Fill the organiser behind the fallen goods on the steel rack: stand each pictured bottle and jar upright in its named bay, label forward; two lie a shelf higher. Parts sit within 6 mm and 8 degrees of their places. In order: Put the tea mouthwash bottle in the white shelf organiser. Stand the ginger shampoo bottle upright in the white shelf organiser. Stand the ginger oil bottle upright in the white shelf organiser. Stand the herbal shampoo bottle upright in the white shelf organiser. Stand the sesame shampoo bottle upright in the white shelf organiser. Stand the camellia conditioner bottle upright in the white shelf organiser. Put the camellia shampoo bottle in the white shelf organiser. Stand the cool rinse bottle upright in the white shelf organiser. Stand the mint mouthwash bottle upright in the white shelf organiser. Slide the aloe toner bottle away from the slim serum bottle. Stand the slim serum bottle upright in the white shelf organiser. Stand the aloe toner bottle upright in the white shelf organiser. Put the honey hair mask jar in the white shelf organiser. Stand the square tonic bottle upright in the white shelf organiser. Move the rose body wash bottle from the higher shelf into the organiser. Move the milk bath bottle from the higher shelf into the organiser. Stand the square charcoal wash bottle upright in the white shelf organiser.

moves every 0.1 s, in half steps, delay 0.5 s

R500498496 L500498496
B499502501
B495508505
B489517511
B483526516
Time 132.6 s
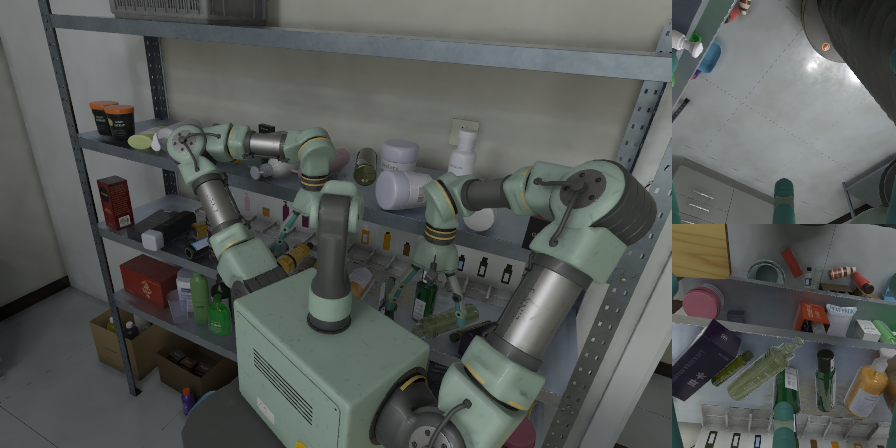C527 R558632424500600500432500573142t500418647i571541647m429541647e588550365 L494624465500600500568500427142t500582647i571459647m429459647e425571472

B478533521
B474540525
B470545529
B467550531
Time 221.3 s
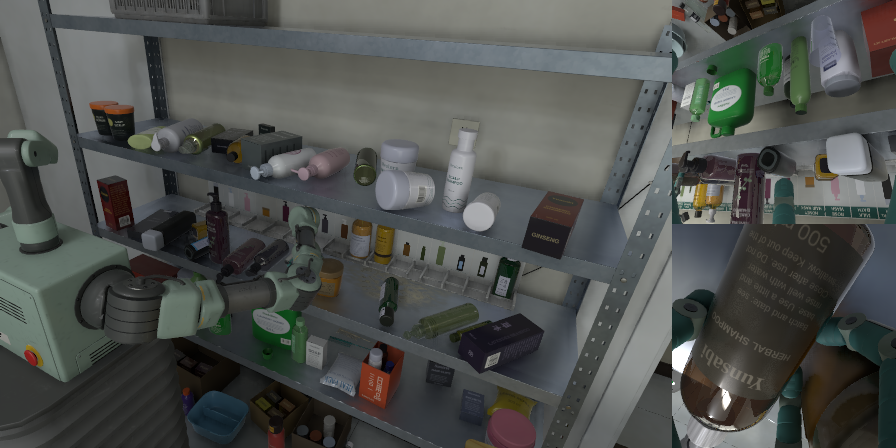C527 R488693536506597522596500474060t500443646i522518644m478519644e487648453 L313689528542585531414527544142t500582647i571459647m429459647e235651464

R500490496
R495486496503498503500i493471490m507471490
R489484495505496504500
R482484492508494508500
R476488490507492509500
R474488489509492510500
R476488486509492510500
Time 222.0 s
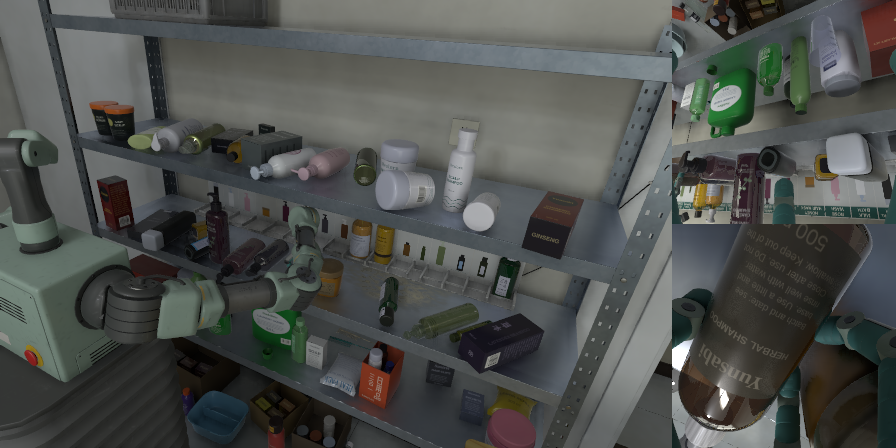C527 R488693535506597522597500474060t500443646i522518644m477518644e487648452 L313689528542585531414527544142t500582647i571459647m429459647e235651464

R477488482510492508500
R476490479508490508500
R477490477508490508500
R477488477506490507500
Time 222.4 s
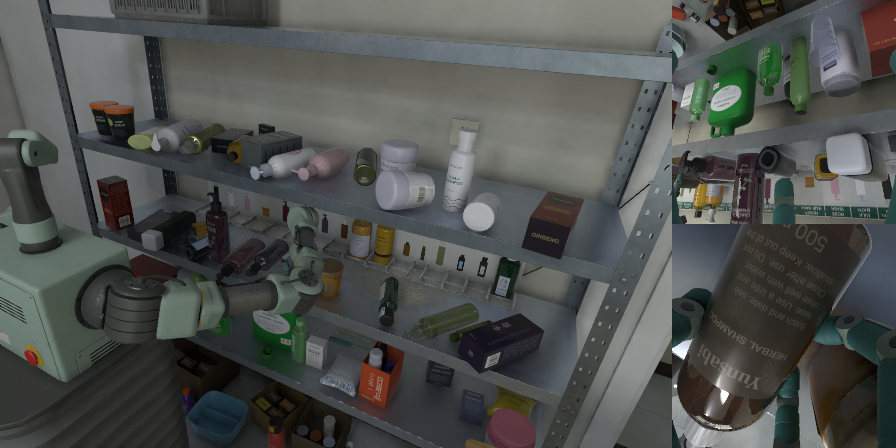C527 R485692535501597526597505478060t500442646i522517644m477517644e488648450 L313689528542585531414527544142t500582647i571459647m429459647e235651464

R478488476507490505500
R480488474505490504500
R483488473505490504500
R485488474503490503500
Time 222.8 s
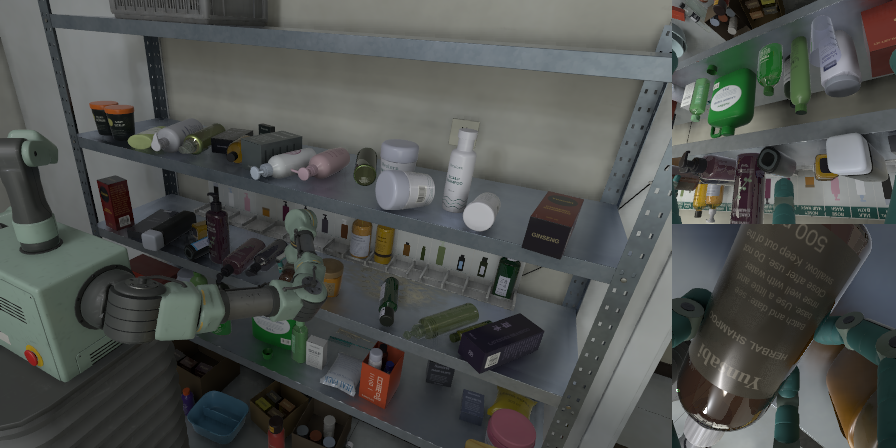C527 R480690532494595531598511484060t500442646i522517644m477517644e491651445 L313689528542585531414527544142t500582647i571459647m429459647e235651464

R487490475504492502500t500543490i494472491
R489492480504494502500
hold
R499492493t500544490i475481484m526481484
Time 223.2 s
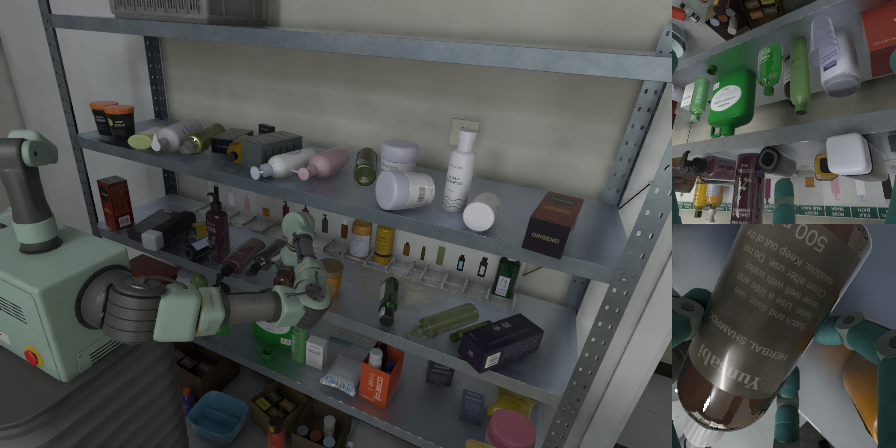C527 R476689529490594534599514490060t500442646i522517644m477517644e493652442 L313689528542585531414527544142t500582647i571459647m429459647e235651464

hold
hold
Ri481476485m520478486
Rt500539491i486476488m515477488
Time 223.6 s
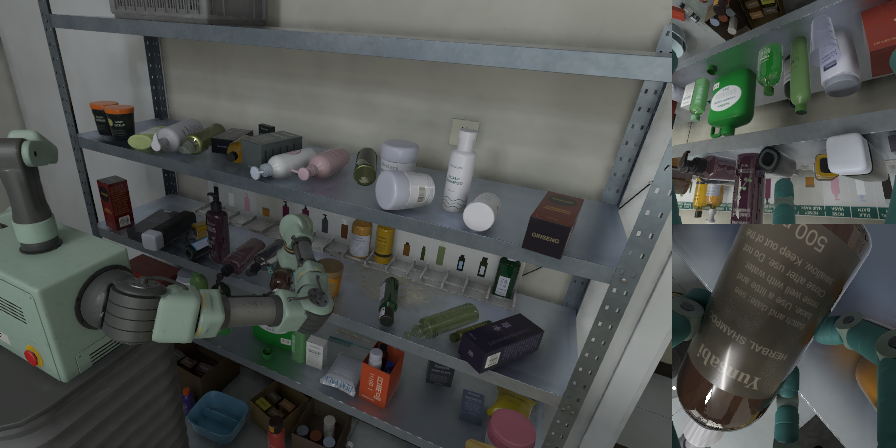C527 R474689525488593535599515495060t500442646i521517644m477517644e495653438 L313689528542585531414527544142t500582647i571459647m429459647e235651464

R498492490500496500500t500536492i490477490m512479490
R495490481501490498500t500535493i491477491m510479491
R492484458501478492500t500534493i492477492m509480492
R484476428499462487500i493478492
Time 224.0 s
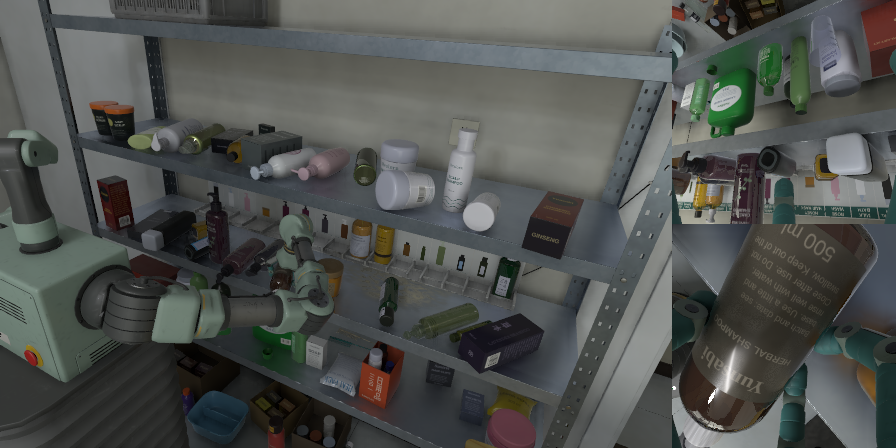C527 R474689525488593535599515495055t500445646i515521642m483520643e495653438 L313689528542585531414527544142t500582647i571459647m429459647e235651464

R481468401498448480500t500534494m508480493e528486449
R476462386498440478500e531480441
R474460376497436477500i493477493
R473460374497434477500
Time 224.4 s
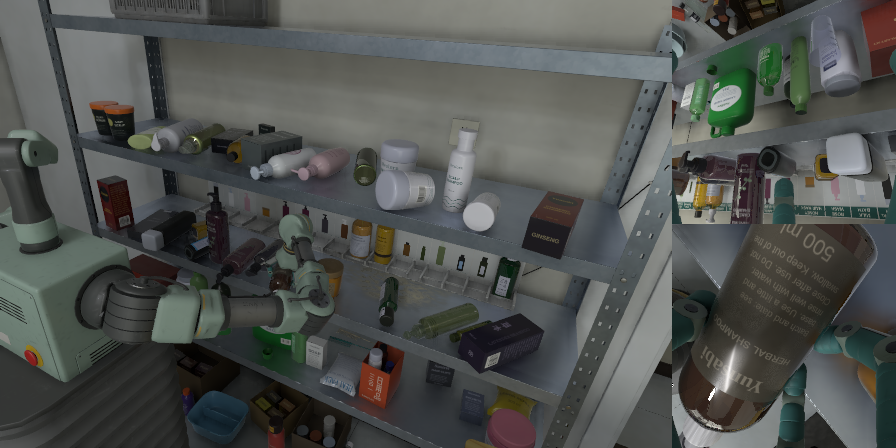C527 R473688522487593535599513501055t500444646i516521643m483520643e496652436 L313689528542585531414527544142t500582647i571459647m429459647e235651464

R473458374496432474500
R474460376496430474500t500536493i493477492m508479493
R476460382496432474500e516464450
R477464389495434476500e516464452
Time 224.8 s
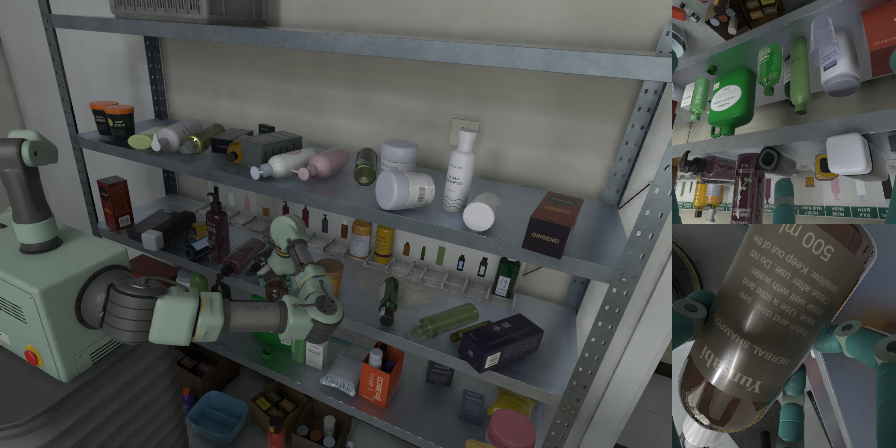C527 R469683507489595531595502530056t500444646i516520643m483519643e500650428 L313689528542585531414527544142t500582647i571459647m429459647e235651464

R482468408496446479500e510470465
R488476434496462483500i494476492m506479493
R492484462498478490500
R496490483497490497500
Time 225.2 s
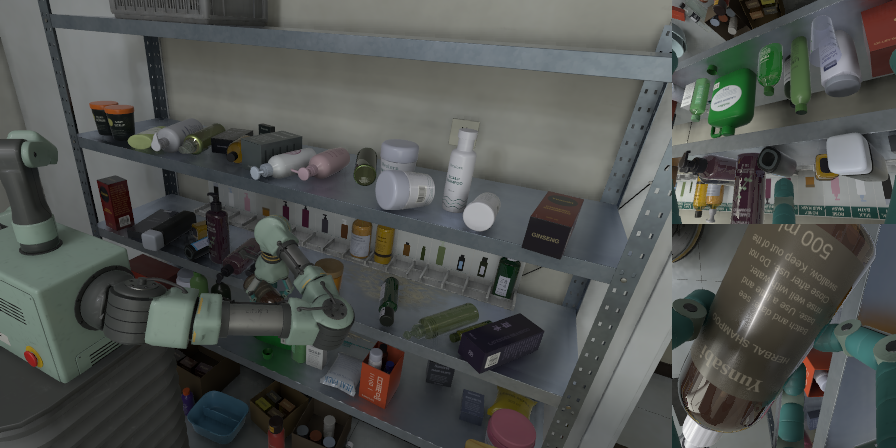C527 R465677485493597525574488566056t500444646i517520643m483519643e506643416 L313689528542585531414527544142t500582647i571459647m429459647e235651464

hold
hold
Ri495475492m505479494
hold
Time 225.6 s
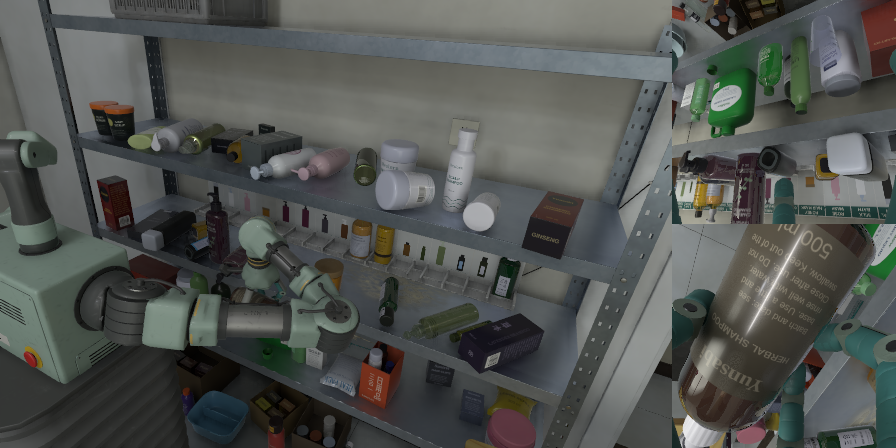C527 R462672469498598522548481586056t500444646i517520643m483519643e508638408 L313689528542585531414527544142t500582647i571459647m429459647e235651465

hold
hold
R499496497i495475492m504478494
hold
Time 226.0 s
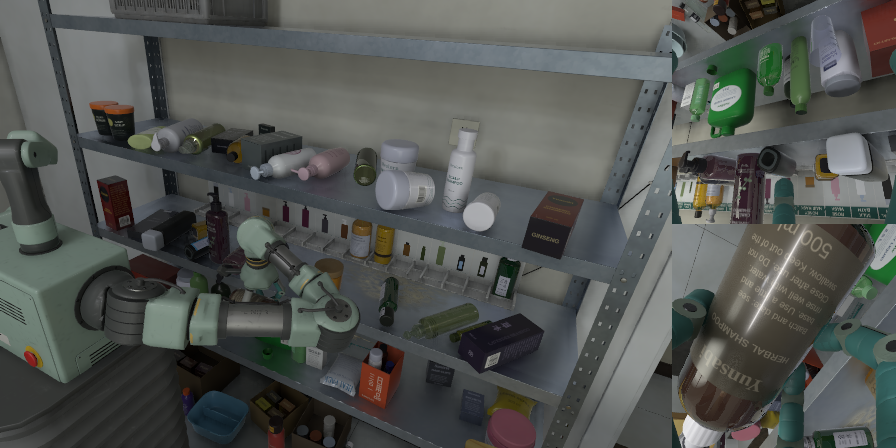C527 R461672469499598521546482587056t500443646i517519643m483519643e508637408 L313689528542585531414527544142t500582647i571459647m429459647e235651465

hold
R499496497 B503501500
B513504500
R500496500t500538492i496474492m503478494 B526507500
B537510501
B544512501
B546513501
Ri497474492m502478494 B542511501
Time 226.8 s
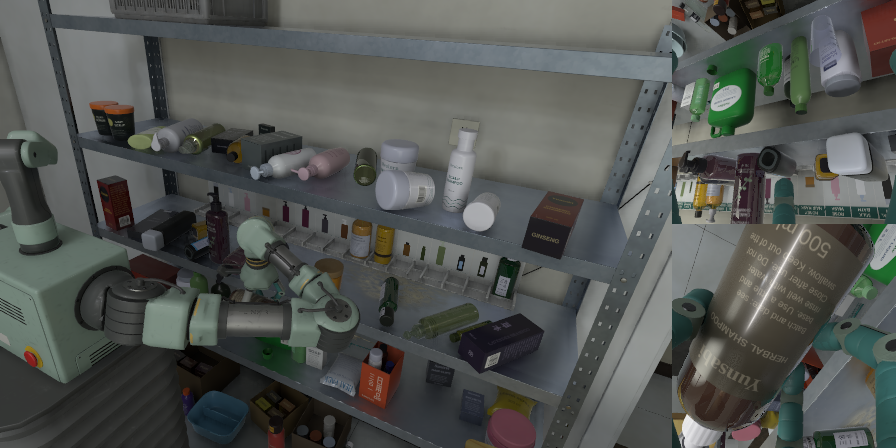C527 R461672469499598521546482587056t500443646i517519643m483518643e508637408 L313689528542585531414527544142t500582647i571459647m429459647e235651465

B532509501
B519505500
L497490481
Rm501477494
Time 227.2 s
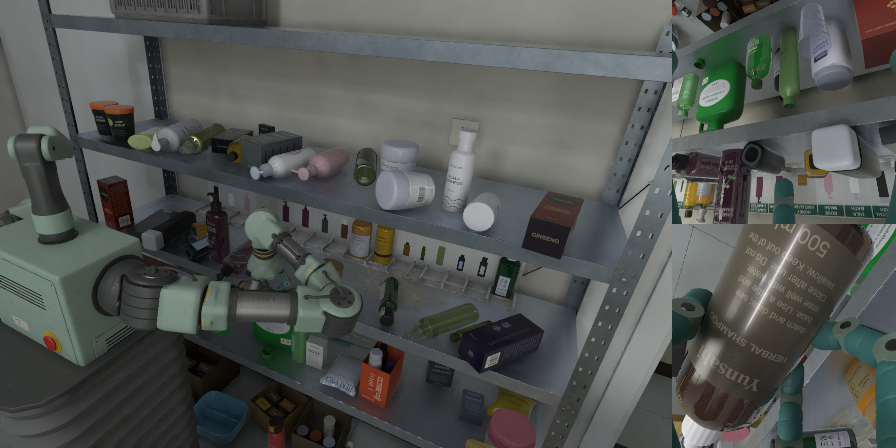C527 R464672483498598521545482587056t500442646i517518643m482518643e511637424 L315689542542585531414526544142t500582647i571459647m429459647e238651480

hold
hold
Rm502477493
Rt500540492
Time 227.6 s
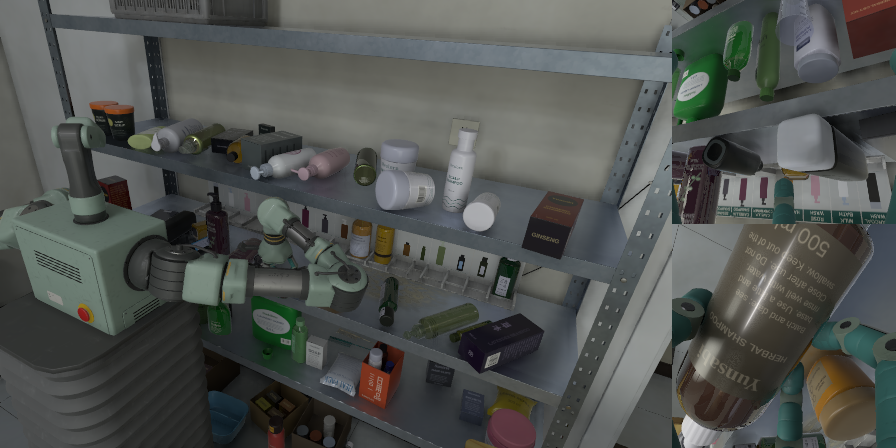C527 R467673500498598520545483587056t500442646i517518643m482518643e514637438 L318690559542585530414527544142t500582647i571459647m429459647e241651493

hold
hold
hold
hold
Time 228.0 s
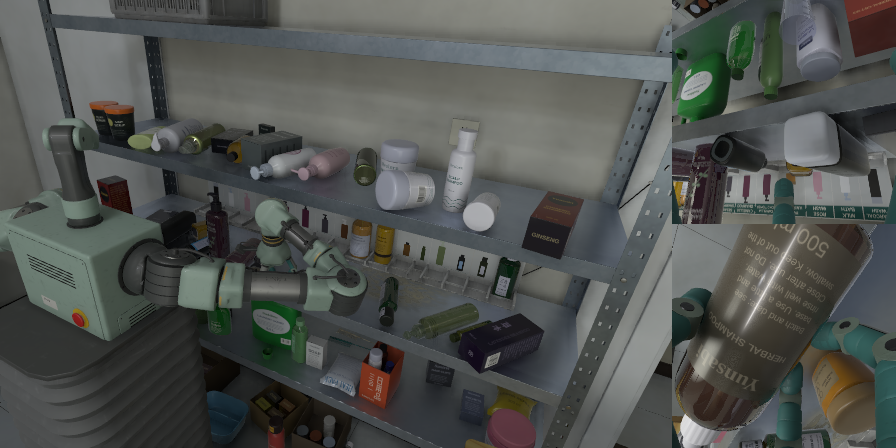C527 R467672497499598522545481587055t500442646i517518643m482517643e514637438 L318688556542585531414526544142t500582647i571459647m429459647e241651493

hold
hold
R503494508502496496500 L500498500
R507492520506490490500
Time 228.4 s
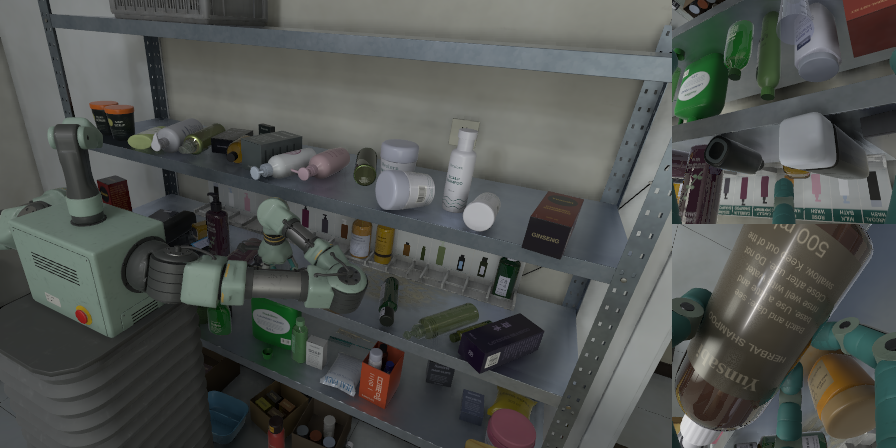C527 R467673499498598521545482587055t500442646i517518643m482517643e514637438 L318689558542585531414527544142t500582647i571459647m429459647e241651494

R515488543514480478500
R521486565518472466500
R527482585522464457500
R528482598523460451500e476538572
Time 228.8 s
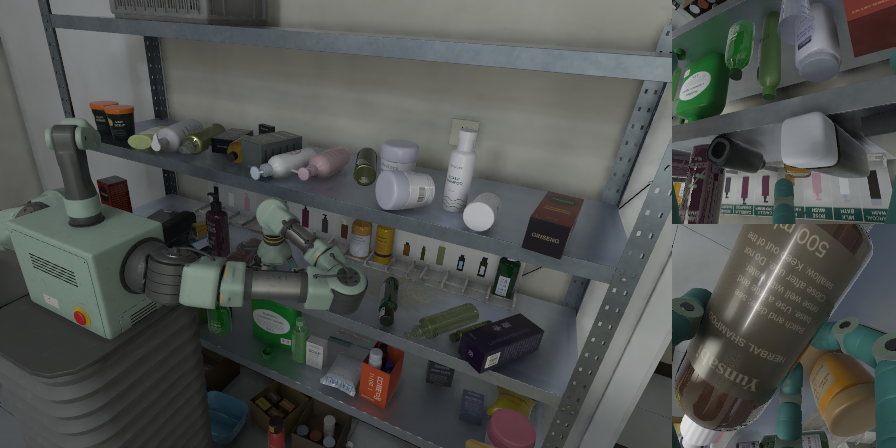C527 R467672498498598521545482587055t500442646i517518643m482517643e514637438 L318689557542585531414527544142t500582647i571459647m429459647e241651494

R530482606522460446500
R529484607522462442500
R529484607519464439500
R526490608515468437500e445584570
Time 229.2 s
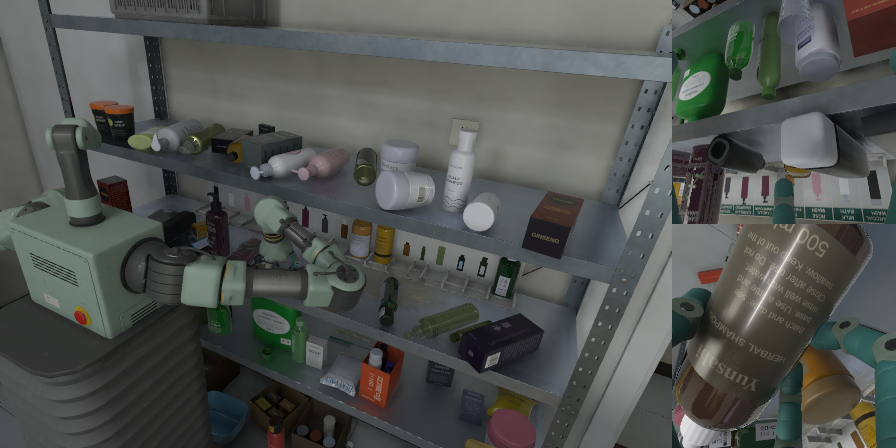C527 R470672506507596528533471590055t500442646i517518643m482517643e513638443 L318689557542585531414527544142t500582647i571459647m429459647e241651494

R528494609510472435500i495475492m501476494e437590567
R530500610508476434500e437580558
R532500611504480434500e451546549
R536502610503482436500e467514543
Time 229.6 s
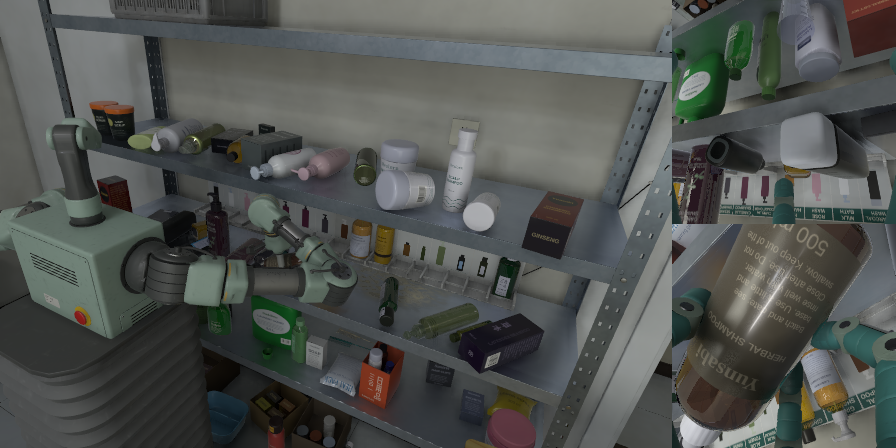C527 R476669525528585545499454589055t500442646i517518643m482517643e508645456 L318689558542585531414527544142t500582647i571459647m429459647e241651494

R539504609501484440500e481486540
R543506609500484444500
R549510607499484445500
R553512607499484450500
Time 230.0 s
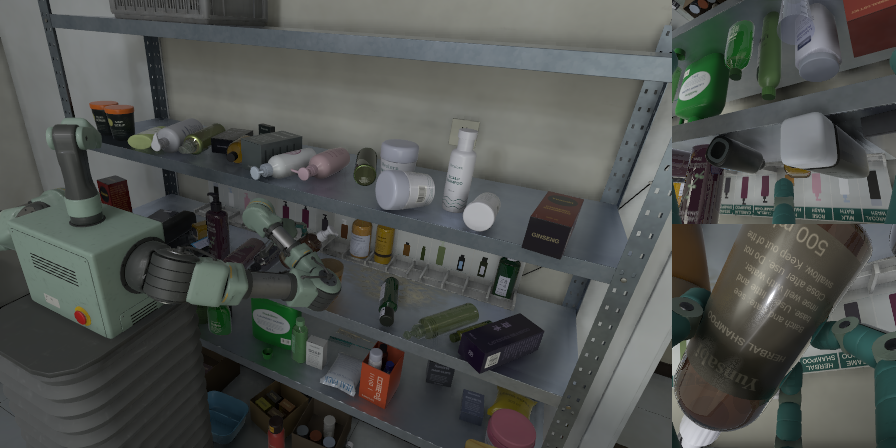C527 R481668546548566558464455582055t500441646i517517643m482516643e498659468 L318689557542585531414527544142t500582647i571459647m429459647e241651494

R555516601500484454500t500540492i496475492m501477494e483468541
R557520597499484461500e478470543
R557522587499486467500e473474543
R555522577498488473500e466484544
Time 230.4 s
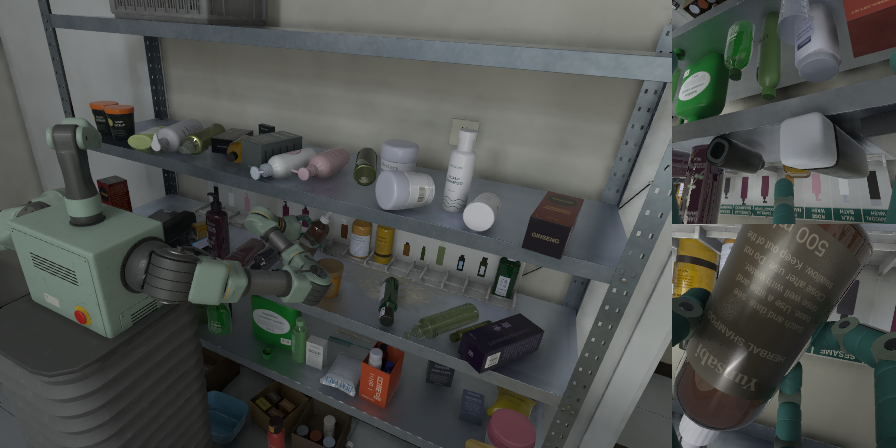C527 R489670567563546563442473577055t500441646i517517643m482516643e493660475 L318689558542585531414527544142t500582647i571459647m429459647e241651493

R549516564499492482500e465486542
R542512550500496489500e465490537
R532502533e472490530
R522498516501498498500m500478494e484494517
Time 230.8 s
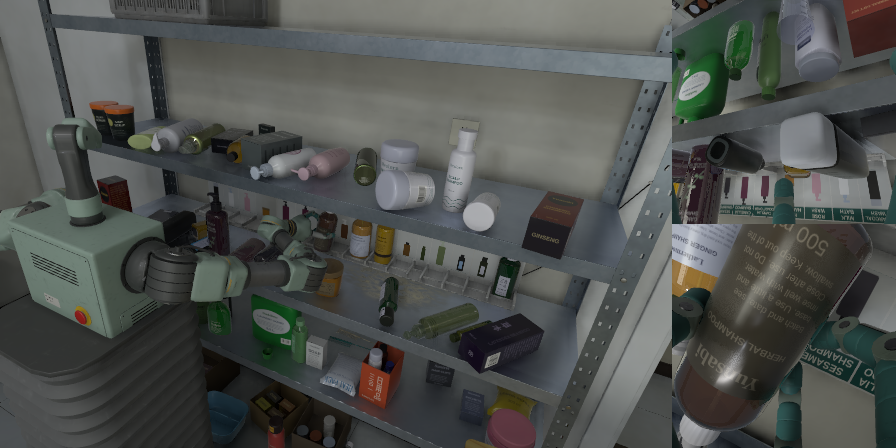C527 R498673586567527569430492571055t500441646i517517643m482516643e490655482 L318689558542585531414527544142t500582647i571459647m429459647e241651493

R511496505e491494511
R505494498
hold
hold
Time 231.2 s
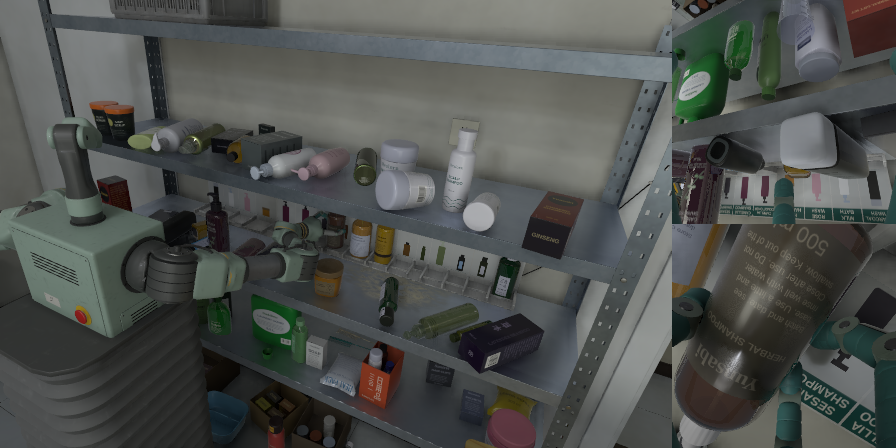C527 R507678600567520572426502568055t500441646i517517643m482516643e484652489 L318689558542585531414527544142t500582647i571459647m429459647e241651493

hold
hold
hold
R502492494
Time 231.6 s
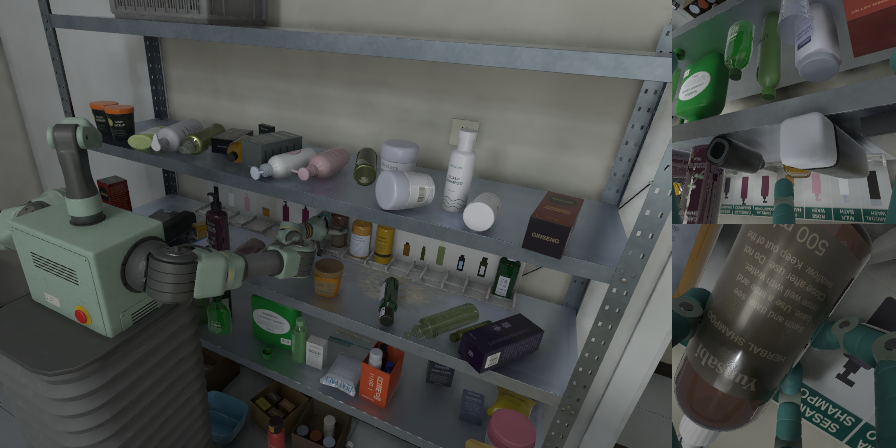C527 R510678602566519573426502567055t500442646i517517643m482516643e483651491 L318689557542585531414527544142t500582647i571459647m429459647e241651493

hold
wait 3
R498498495498500499500
R498502495496500500500
R498506495
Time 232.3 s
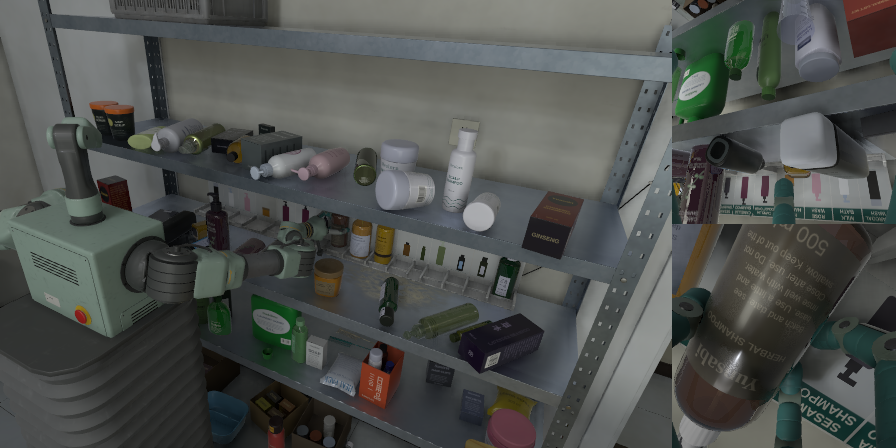C527 R510678602566519573426502567055t500441646i517517643m482516643e483651491 L318689558542585531414527544142t500582647i571459647m429459647e241651493

R500506496
R500508496
R500508496
R500508496
R500508496
R500508496
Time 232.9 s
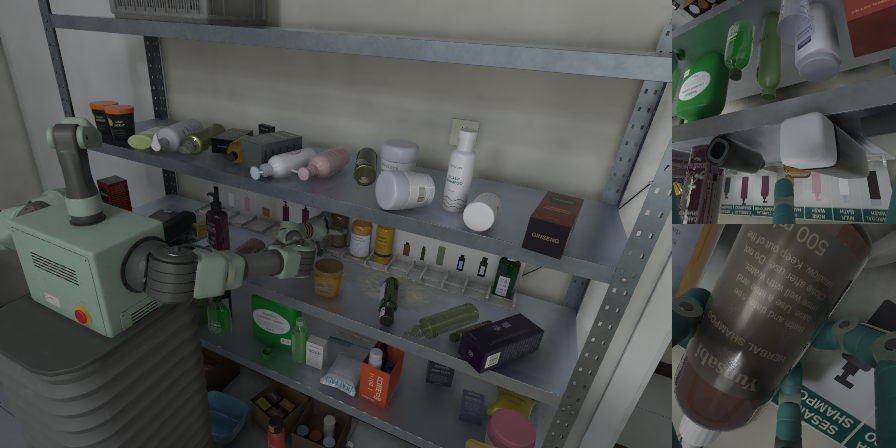C527 R510679602566520572426503567055t500442646i517517643m482516643e483651491 L318689558542585531414527544142t500582647i571459647m429459647e241651493

R500508496
R500506496
R498506495
R500494496
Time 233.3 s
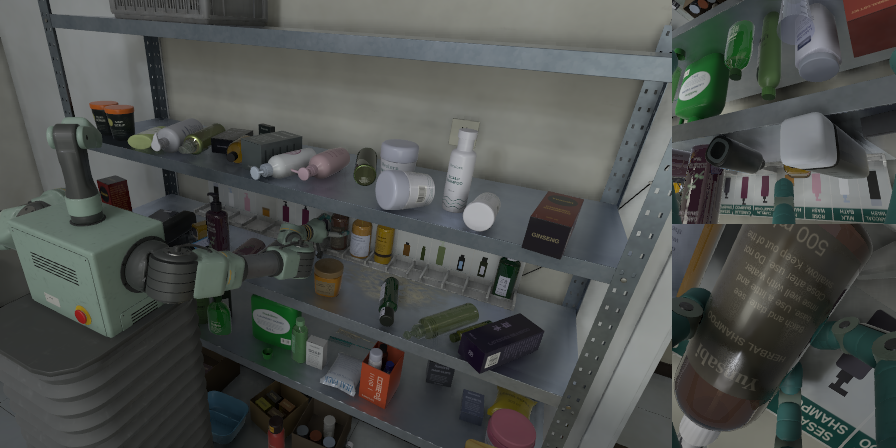C527 R510681602566521572426503567055t500442646i517517643m482516643e482652491 L318689558542585531414527544142t500582647i571459647m429459647e241651493

hold
hold
hold
hold
